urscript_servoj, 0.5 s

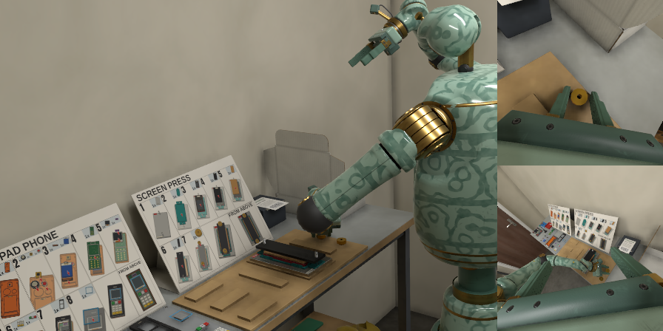R joints 105 39 -50 126 -116 92 24, 368 -36 1406, 47 68 -56, 74 -65 -17, 110. L joints 50 32 -80 94 51 -44 -151, 483 33 878, 41 -53 -74, -79 -62 0, 37. Torso joints 418. Base. Camera -635 1601 1705, 64 -71 -29, -76 -64 -8
servoj([1.8275, 0.6743, -0.8803, 2.1990, -2.0322, 1.5998, 0.4242]) # right
rq_move(0) # right
servoj([0.8682, 0.5513, -1.3980, 1.6401, 0.8947, -0.7704, -2.6308]) # left
rq_move(169) # left
set_torso([0.418])
set_base([0.000, 0.000, 0.0000])

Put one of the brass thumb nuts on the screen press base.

servoj([0.8799, 0.5595, -1.3959, 1.6615, 0.9070, -0.7891, -2.6190]) # left
rq_move(201) # left
set_base([0.000, 0.000, -0.0001])
